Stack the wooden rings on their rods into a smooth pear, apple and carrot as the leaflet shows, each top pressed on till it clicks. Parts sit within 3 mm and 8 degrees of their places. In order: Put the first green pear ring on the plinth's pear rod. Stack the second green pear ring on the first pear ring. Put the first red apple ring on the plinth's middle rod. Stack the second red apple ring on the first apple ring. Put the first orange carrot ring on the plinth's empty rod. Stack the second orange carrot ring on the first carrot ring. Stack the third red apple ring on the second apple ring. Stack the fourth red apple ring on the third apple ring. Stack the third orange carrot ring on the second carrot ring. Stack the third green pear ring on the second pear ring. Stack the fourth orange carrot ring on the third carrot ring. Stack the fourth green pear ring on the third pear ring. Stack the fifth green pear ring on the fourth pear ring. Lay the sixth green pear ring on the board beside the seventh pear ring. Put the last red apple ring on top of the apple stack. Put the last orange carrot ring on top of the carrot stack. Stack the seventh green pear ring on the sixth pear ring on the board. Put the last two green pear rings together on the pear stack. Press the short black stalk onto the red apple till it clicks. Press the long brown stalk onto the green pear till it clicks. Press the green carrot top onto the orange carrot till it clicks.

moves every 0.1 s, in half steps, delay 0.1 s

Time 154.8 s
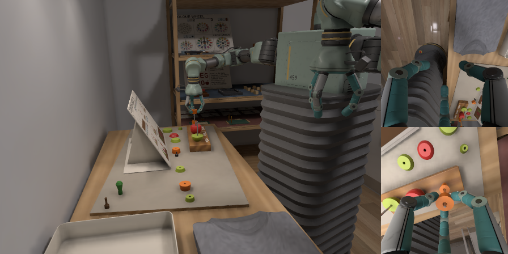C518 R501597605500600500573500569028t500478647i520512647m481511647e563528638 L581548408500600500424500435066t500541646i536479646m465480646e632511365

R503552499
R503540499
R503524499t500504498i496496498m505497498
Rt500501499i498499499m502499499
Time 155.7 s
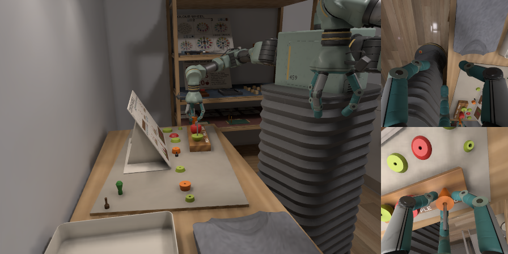C518 R501606604500600500573500568033t500476646i522513647m479512647e561529637 L581548408500600500424500435066t500541646i536479646m465480646e632511365

Rt500496500
hold
hold
hold
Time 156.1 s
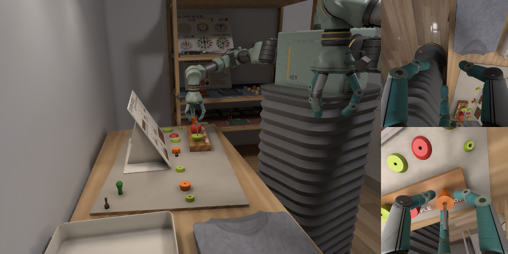C518 R501606604500600500573500568043t500471646i526515647m474514647e561529637 L581548408500600500424500435066t500541646i536479646m465480646e632511365

hold
R503490499e500506500
R503478499
R503454499
R502428501
R503412499
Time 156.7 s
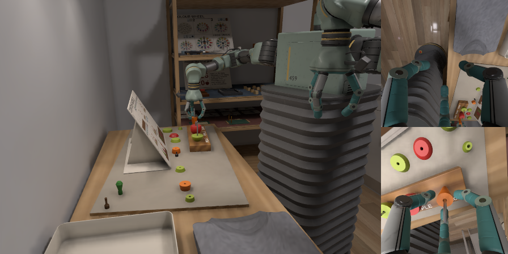C518 R501602604500600500573500568043t500471646i526515647m474515647e562530637 L581548408500600500424500435066t500541646i536479646m465480646e632511366

R497406501t500496500i503502500m497502500e497482501
R476406509t500487500i511506500m490506500e481486496
R449412518t500488500m490506500
R419432530
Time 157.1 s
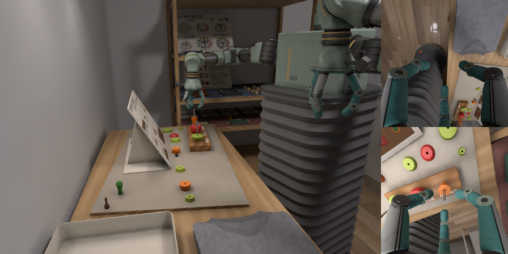C518 R499587605499600500573500568056t500463647i531518647m469517647e563527638 L581548408500600500424500435066t500541646i536479646m465480646e632511366

R400458538
R388482542
R385502543
R392530540
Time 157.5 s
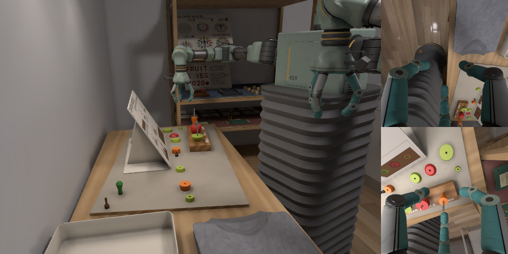C518 R482581612500600500573500568068t500458647i536521647m464521647e551523634 L581548408500600500424500435066t500541646i536479646m465480646e632511366

R404556538
R423582530
R443602524
R462616517
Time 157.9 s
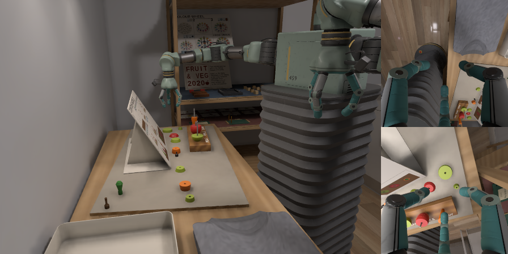C518 R466591617501600499573500569068t500458647i537521647m464521647e537521626 L581548408500600500424500435066t500541646i536479646m465480646e632511366

R475620511501500503500
R487608506
R495588504
R501554503
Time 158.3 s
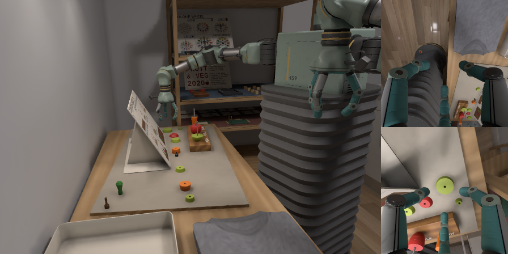C518 R462610619501600500573500569068t500458647i537521647m464521647e528524619 L581548408500600500424500435066t500541646i536479646m465480646e632511366

R503526499
hold
hold
hold
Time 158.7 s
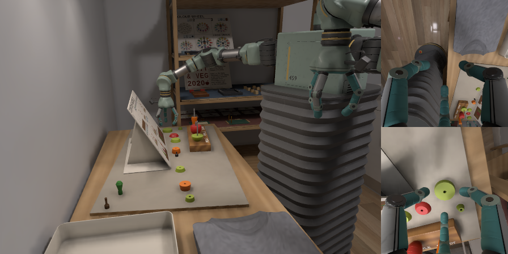C518 R461615619500600500573500569068t500458647i537521647m464521647e525526617 L581548408500600500424500435066t500541646i536479646m465480646e632511366

hold
R502522501
R502546501
R502556501
R501550498
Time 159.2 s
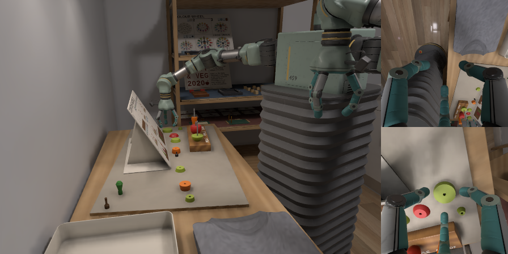C518 R461620619500600500573500569068t500458647i537521647m464521647e524527616 L581548408500600500424500435066t500541646i536479646m465480646e632511365

R503534499
R503520499
hold
hold
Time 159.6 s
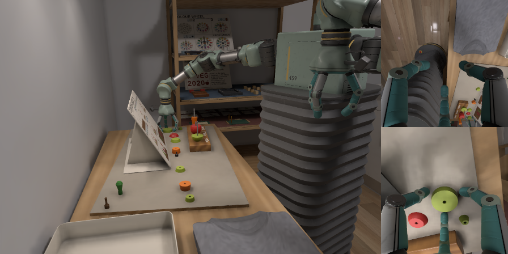C518 R461626619500600500573500568068t500458647i536521647m464521647e522531613 L581548408500600500424500435066t500541646i536479646m465480646e632511365

hold
Rt500504500i496498500m504498500
Rt500505500
Rt500505500i495498500m505498500
Rt500505500i495498500m505498500
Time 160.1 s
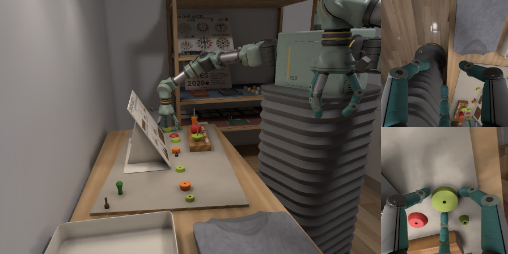C518 R461626619500600500573500568065t500461647i536520647m464520647e522531613 L581548408500600500424500435066t500541646i536479646m465480646e632511366

Rt500505500i495498500m505498500
Rt500505500i495497500m505497500
Rt500505500
Rt500505500i495497500m505497500
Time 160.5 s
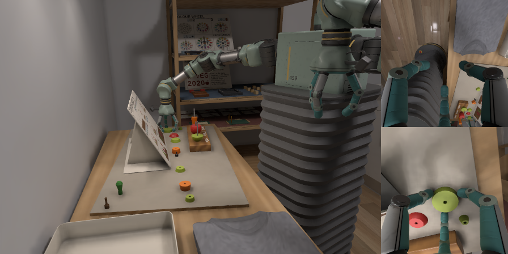C518 R461626619500600500573500568056t500467647i532518647m467519647e522531613 L581548408500600500424500435066t500541646i536479646m465480646e632511366

Rt500499500i499500500m505497500
Rt500501499i498499499m502499499
Rt500505498i494496498m506496498
R503502499t500509498i489494497m511494497
Rt500510497i488493496m513493496
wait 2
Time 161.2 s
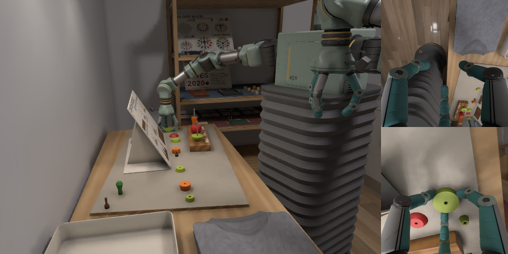C518 R461626619500600500573500569051t500470646i530518646m469518646e522531613 L581548408500600500424500435066t500541646i536479646m465480646e632511366

R503498499m511493497
R503494499t500508498
R503488499
R503480499
R503466499
R504454498
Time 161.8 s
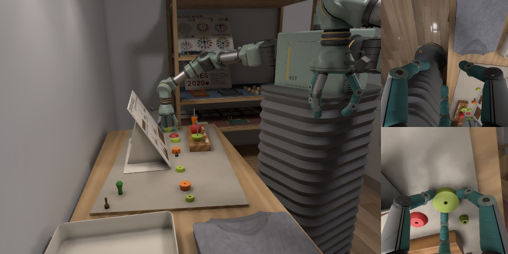C518 R461625619500600500573500569051t500470646i530518646m469518646e522530613 L581548408500600500424500435066t500541646i536479646m465480646e632511366

R504442498
R505428496500498500500m512494497
R513406487500486500500
R526388473500474500500
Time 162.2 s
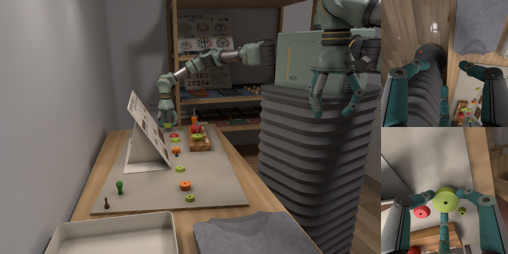C518 R461617619500600500573500569051t500470646i530517646m469518646e525527617 L581548408500600500424500435066t500541646i536479646m465480646e632511366

R543386452500466500500
R560398431500462500500
R573416414500460500500
R580434403500460500500
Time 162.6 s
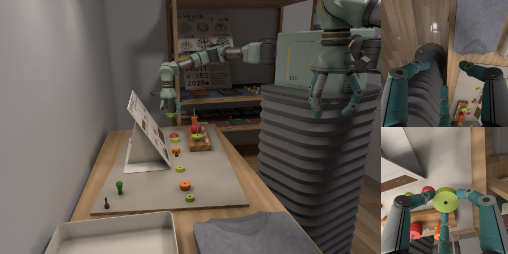C518 R467600612500600500560501580051t500470646i530517646m469518646e534522625 L581548408500600500424500435066t500541646i536479646m465480646e632511366

R584448396501460498500e537502520
R589460392501460498500e527504514
R590468391501460498500e516506508
R592474390498460499500e506502501
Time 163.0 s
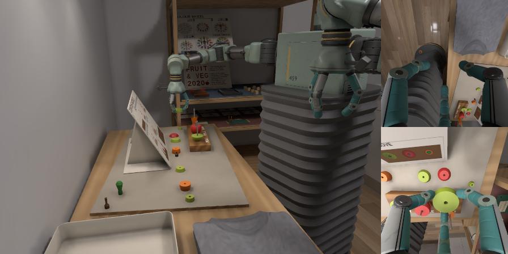C518 R480591596499600500540500592051t500470646i530517646m469518646e542522629 L581548408500600500424500435066t500541646i536479646m465480646e632511366

R592480390498460499500e495498497
R594484388498460499500e484496488
R594488388498460499500e469496481
R591492392499460497500
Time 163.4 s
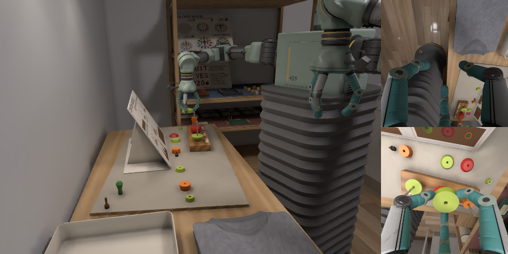C518 R495587578499600500518500598051t500470646i530517646m469518646e542522630 L581548408500600500424500435066t500541646i536479646m465480646e632511366

R581496404499466497500
R565496425498472499500
R541496452498482499500
R522496476
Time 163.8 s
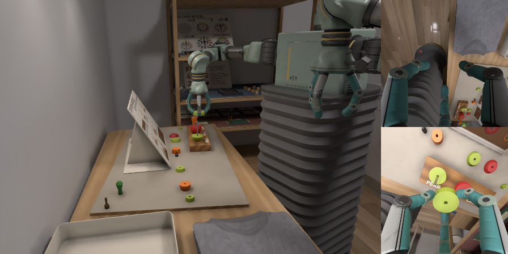C518 R508587561500600500498500600051t500470646i530517646m469518646e536521626 L581548408500600500424500435066t500541646i536479646m465480646e632511366

Rt500509497i488495497m512495497
hold
hold
R502498501
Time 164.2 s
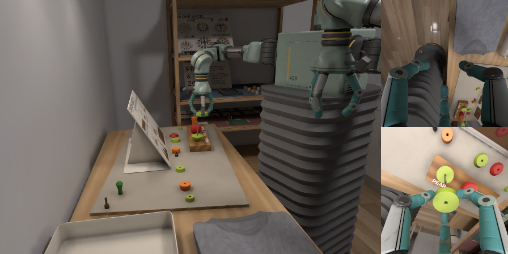C518 R510587558500600500494500600051t500470646i530518646m469518646e534521624 L581548408500600500424500435066t500541646i536479646m465480646e632511366

hold
hold
R502498501
hold
hold
R502498501
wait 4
R491504492
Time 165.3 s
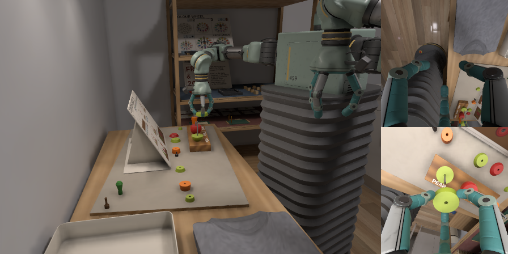C518 R510587559500600500494500600051t500471646i530518646m470519646e534521625 L581548408500600500424500435066t500541646i536479646m465480646e632511366

R480512483
R469518474
R467518473
R477516479
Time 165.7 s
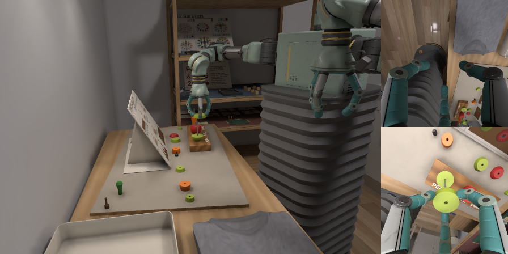C518 R507589556501600500494500600051t500471646i530518646m470519646e531521622 L581548408500600500424500435066t500541646i536479646m465480646e632511366

R490514489
R499512497
R503512499
R503514499
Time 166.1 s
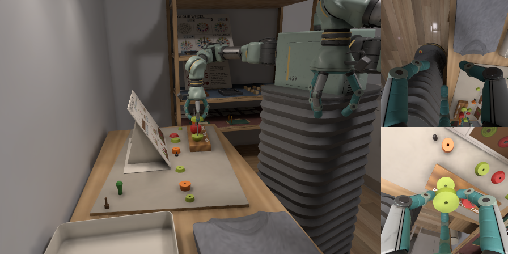C518 R504592554501600500494500600051t500471646i530518646m470519646e528521619 L581548408500600500424500435066t500541646i536479646m465480646e632511366

R502520501
R502532501
R502544501e487504490
R503554499e485506486
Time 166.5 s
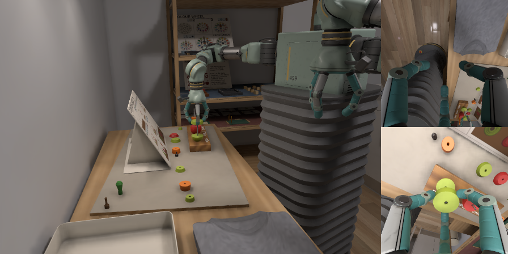C518 R504596554500600500494500600051t500471646i530518646m470519646e527522619 L581548408500600500424500435066t500541646i536479646m465480646e632511366

R503556499e483506485
R503558499
R502556501
R502542501
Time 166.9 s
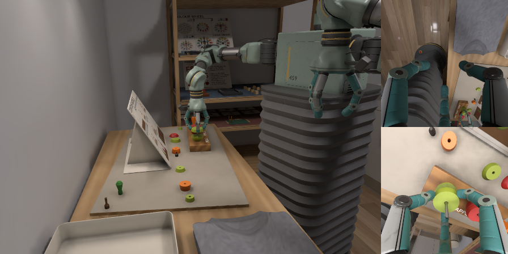C518 R504606554500600500494500600051t500471646i530518646m470519646e525523617 L581548408500600500424500435066t500541646i536479646m465480646e632511366

R502524501t500506498i490496498m509496498
R503508499t500502499i497498499m503498499
Rt500499500i501500500m499500500
Rt500498500i502501500m498501500
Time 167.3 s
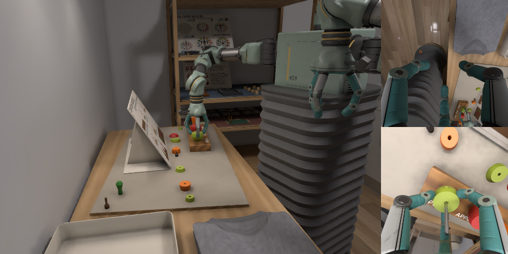C518 R504611554500600500494500600052t500470646i530518647m469519647e524524616 L581548408500600500424500435066t500541646i536479646m465480646e632511366

Rt500497500i503502500m497502500
R502498501t500496500i503502500m497502500
Rt500491500i504502500m496502500
Ri502501500m498500500
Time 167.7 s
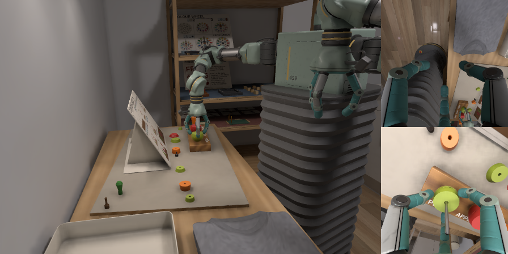C518 R504611554500600500494500600059t500466646i534520647m466521647e524524616 L581548408500600500424500435066t500541646i536479646m465480646e632511366

hold
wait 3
R503490499
R503478499
R503450499
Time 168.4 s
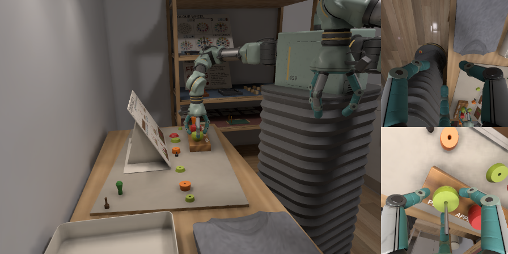C518 R504611554500600500494500600066t500459646i535521647m464520647e524524616 L581548408500600500424500435066t500541646i536479646m465480646e632511366

R503426499
R502406501
R502400497t500504500i497497500m504498500
R499400471502502501500i496497500
